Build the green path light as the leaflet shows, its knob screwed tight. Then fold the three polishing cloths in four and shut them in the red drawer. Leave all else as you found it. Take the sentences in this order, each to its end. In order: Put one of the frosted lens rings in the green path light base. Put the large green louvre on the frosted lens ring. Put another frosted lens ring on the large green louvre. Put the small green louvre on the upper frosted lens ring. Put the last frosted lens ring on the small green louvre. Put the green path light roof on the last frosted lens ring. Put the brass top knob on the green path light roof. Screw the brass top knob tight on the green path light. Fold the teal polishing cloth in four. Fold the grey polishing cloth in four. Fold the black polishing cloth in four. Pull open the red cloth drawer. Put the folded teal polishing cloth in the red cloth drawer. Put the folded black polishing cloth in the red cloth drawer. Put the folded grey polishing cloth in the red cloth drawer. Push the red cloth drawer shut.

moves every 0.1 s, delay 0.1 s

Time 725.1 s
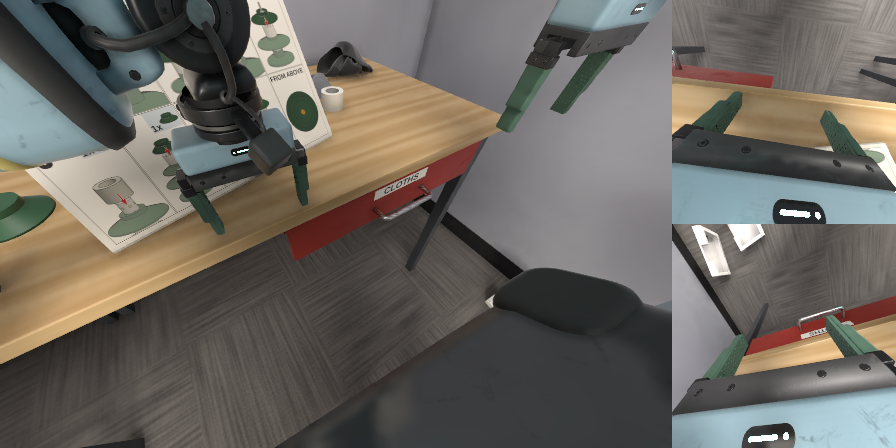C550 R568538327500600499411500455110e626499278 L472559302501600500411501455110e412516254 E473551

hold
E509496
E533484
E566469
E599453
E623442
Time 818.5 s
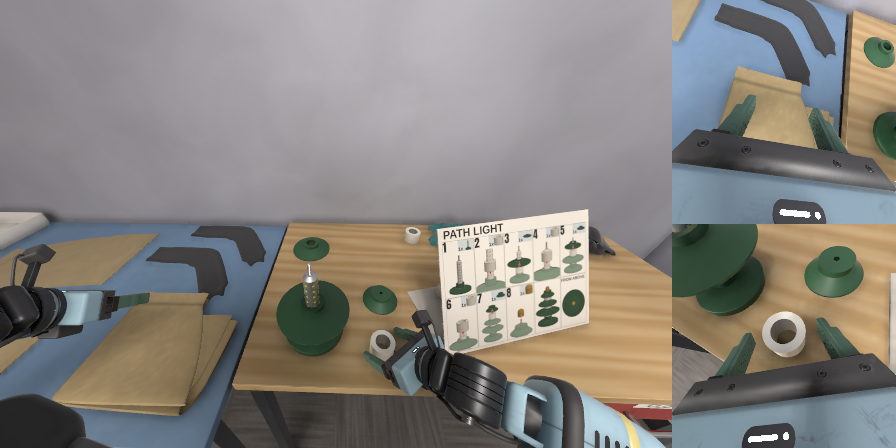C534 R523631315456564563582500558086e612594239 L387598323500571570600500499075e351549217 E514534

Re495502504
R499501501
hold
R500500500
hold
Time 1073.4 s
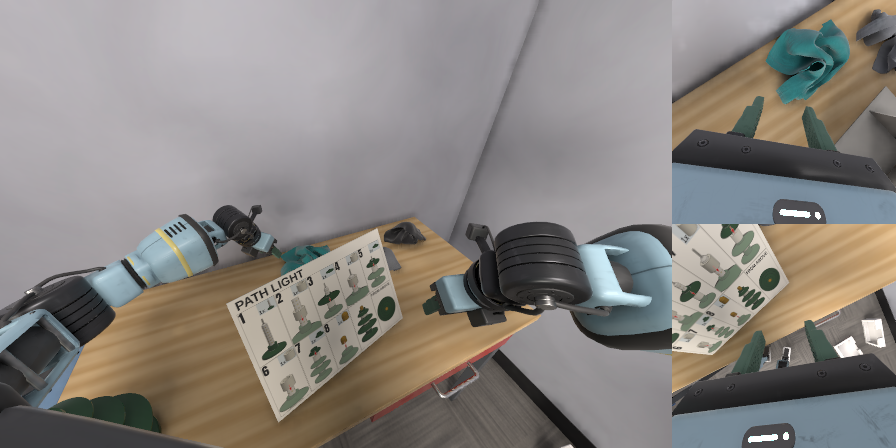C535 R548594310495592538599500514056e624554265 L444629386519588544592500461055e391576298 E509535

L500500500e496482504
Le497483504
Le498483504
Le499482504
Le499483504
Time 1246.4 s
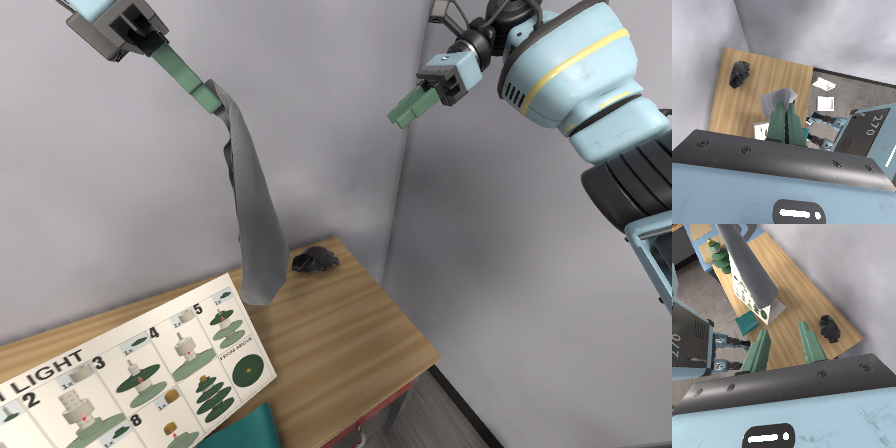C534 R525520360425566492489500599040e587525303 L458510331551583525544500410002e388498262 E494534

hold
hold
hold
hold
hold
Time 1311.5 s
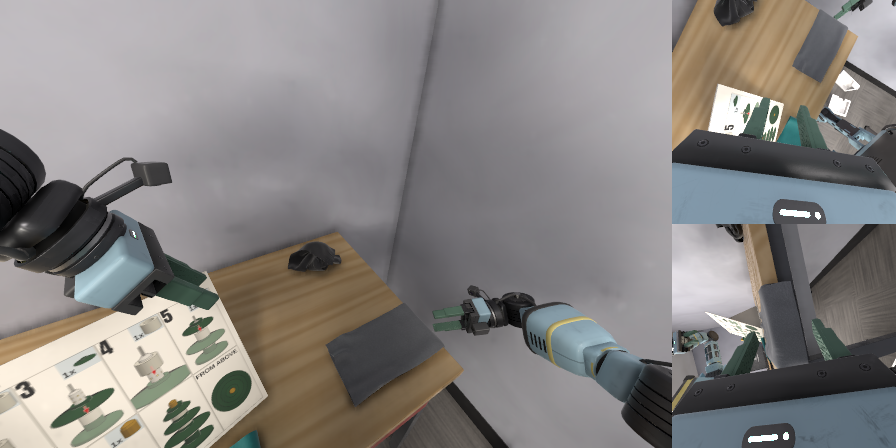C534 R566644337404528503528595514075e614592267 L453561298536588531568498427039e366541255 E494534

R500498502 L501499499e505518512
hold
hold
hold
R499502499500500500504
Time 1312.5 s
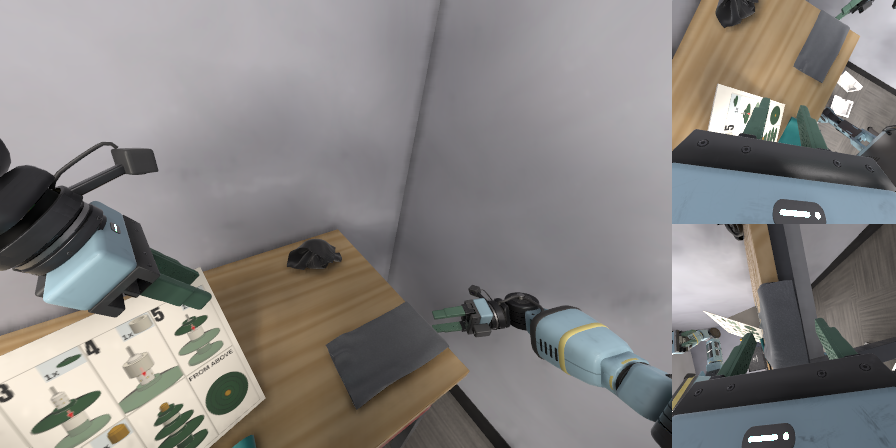C534 R563642334404527503528595515088e617592263 L453558296535588533568500427039e368543256 E494534

R492503495
R492502495
R492501495
R492501495
R492500496
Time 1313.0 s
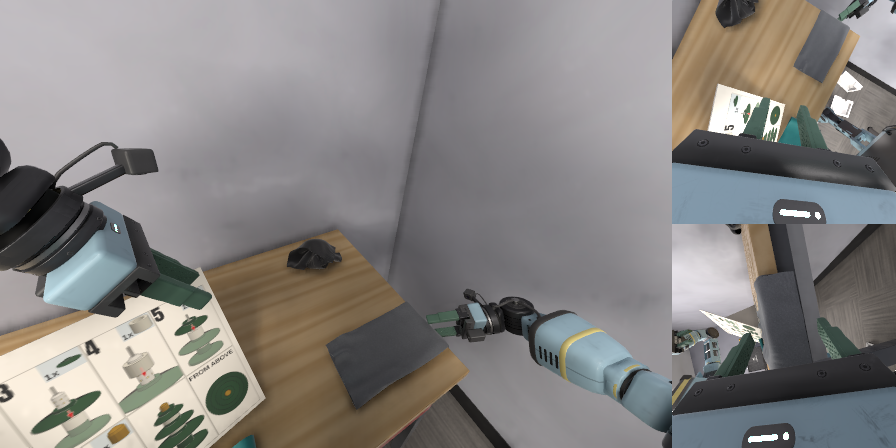C534 R558643331404528503528595515088e618593261 L453558296535588533568500427039e368543256 E494534

R492500496
R492501496
R492501495
R493500496
R496500498
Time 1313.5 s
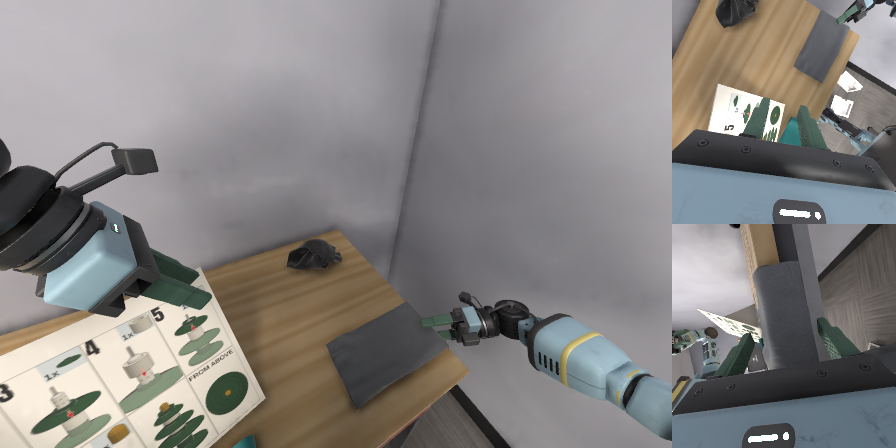C534 R554643329404528503528595515088e619593259 L453558296535588532568500427039e368543256 E494534

hold
hold
R500500500
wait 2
R500499500500499500495
R500497501500499500490
R501497501
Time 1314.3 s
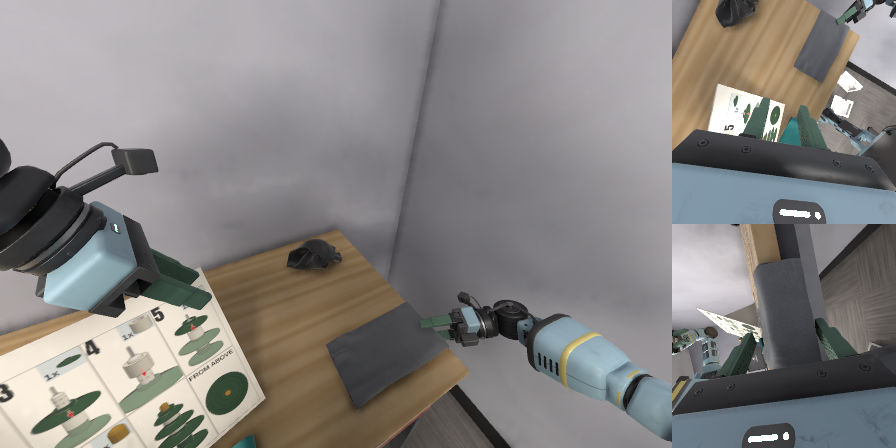C534 R553642329404528502528595515078e619593259 L453558296535588532568500427039e368543256 E494534

R501497501
R502498501
R503498502500500500497
R504499502
R504499502
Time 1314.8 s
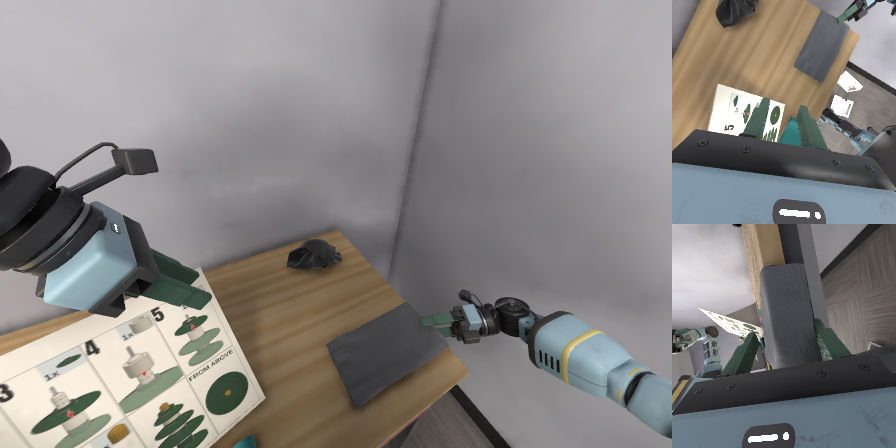C534 R555641330404528502528595515075e619592260 L453558296535588532568500427039e368543256 E494534

R504500502
R504499502500500500496
R504499502
R504499502500500500496
R504499503
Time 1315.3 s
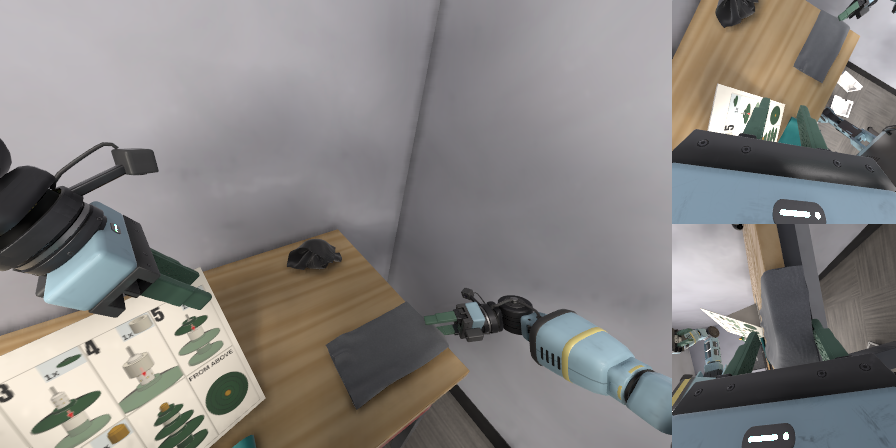C534 R557641331404528502528595515067e619592260 L453558296535588532568500427039e368543256 E494534

R504498503500500500496
R504498502
R504498502500500500496
R505498503
R505498503500500500496
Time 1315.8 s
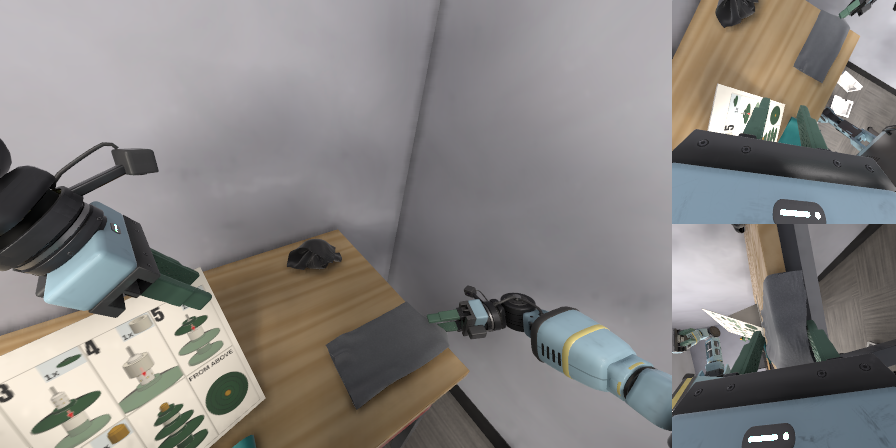C534 R559639332404528502528595515059e619591261 L453558296535588532568500427039e368543256 E494534

R504498502
R503497502500500500495
R503497502
R504498502500500500495
R504498502
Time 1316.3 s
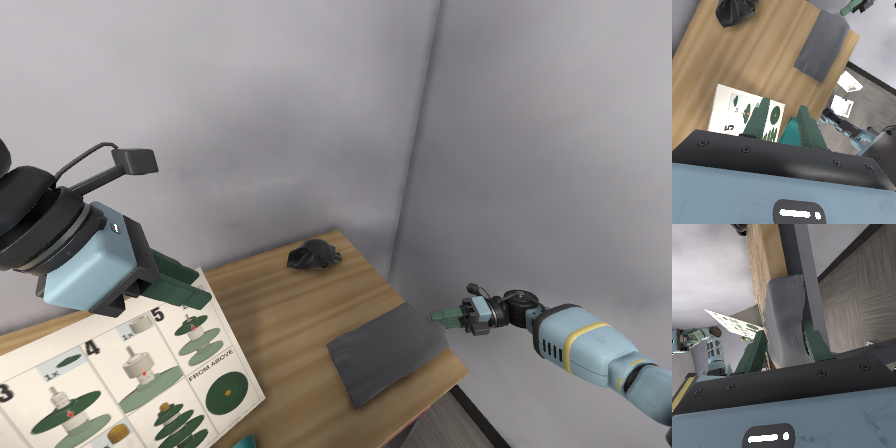C534 R561638333404528502528595515045e619591262 L453558296535588532568500427039e368543256 E494534

R503497502500500500493
R503497502
R503496501500500500492
R502496501
R502496501500500500490
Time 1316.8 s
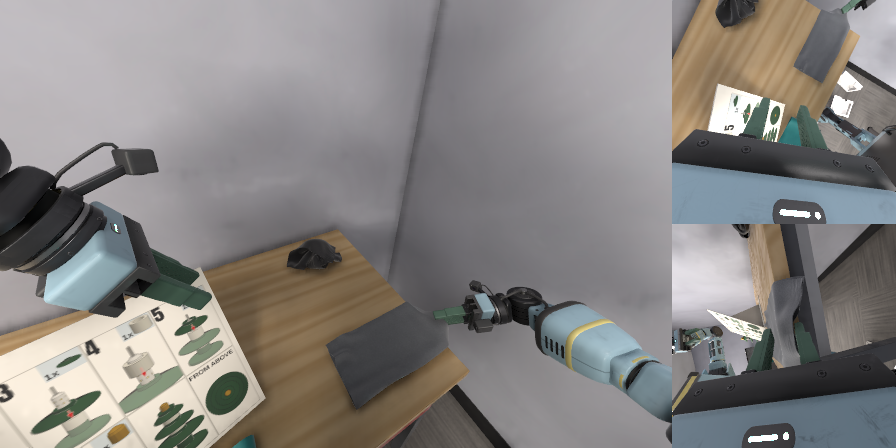C534 R563636334404528502528595515030e619590262 L453558296535588532568500427039e368543256 E494534

R502496501
R501495501
hold
R500499500
hold
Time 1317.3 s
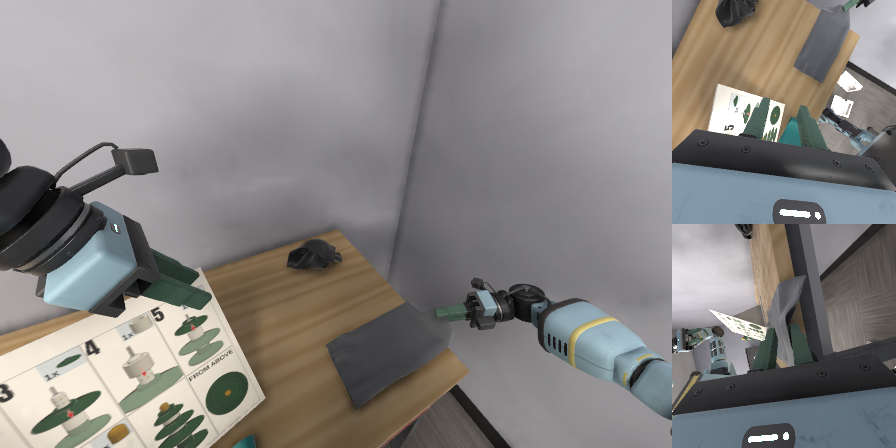C534 R564634334404528502528595515020e620589262 L453558296535588532568500427039e368543256 E494534

hold
R498501499500501500497
R496502498
R496502497
R497502497
R498502499
R499501500500500500497
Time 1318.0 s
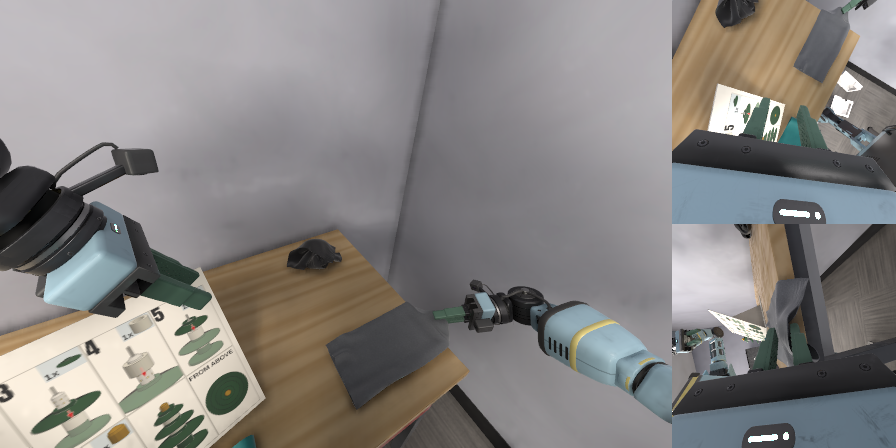C534 R562635333404528503528595515017e620590261 L453558296535588532568500427039e368543256 E494534

hold
hold
R500500500500500500486
hold
hold
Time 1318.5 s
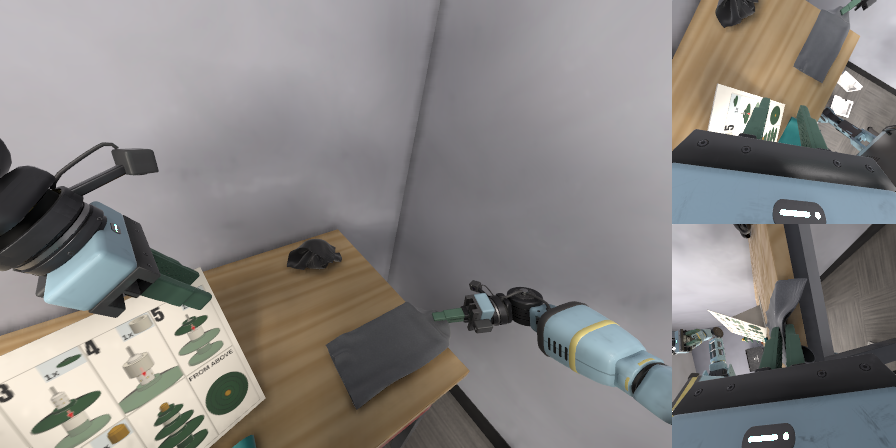C534 R562636333404528503528595515002e620590261 L453558296535588532568500427039e368543256 E494534

hold
hold
hold
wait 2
R499496500502500497500
R497492499504500493500
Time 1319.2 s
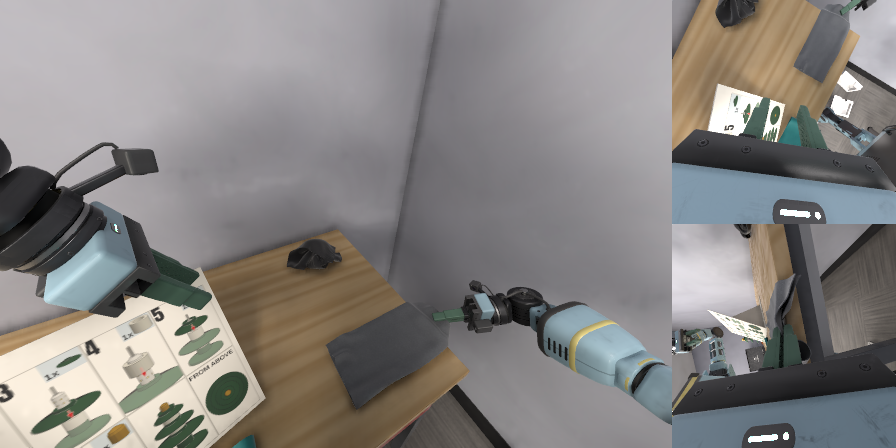C534 R562636333404528503528595515002e621589261 L453558296535588532568500427039e368543256 E494534

R497490499504500492500
R497490499504500492500
R497490499504500492500
R496490499504500492500
R494488497505500492500
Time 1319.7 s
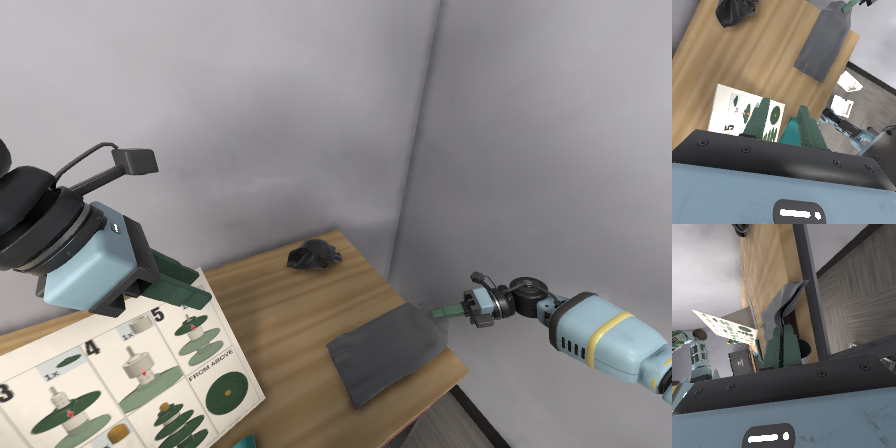C534 R560630333409542505542588522002e627582258 L453558296535588532568500427039e368543256 E494534

R491485496505500491500
R491484495505501490500
R491484495505500491500
R491484495505500491500
R490485495505500490500
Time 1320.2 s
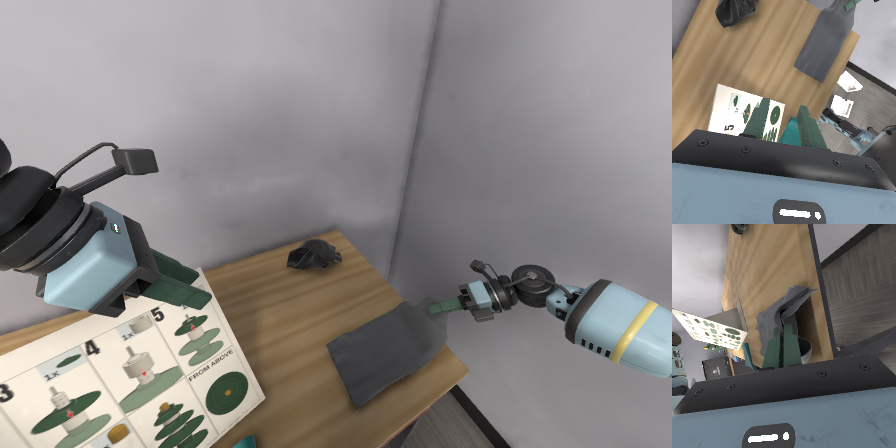C534 R555622330418556510556577530002e632574256 L453558296535588532568500427039e368543256 E494534

R490487494505500491500
R489490494505500491500
R489491495505500491500
R488491494504500491500
R489491494504500492500
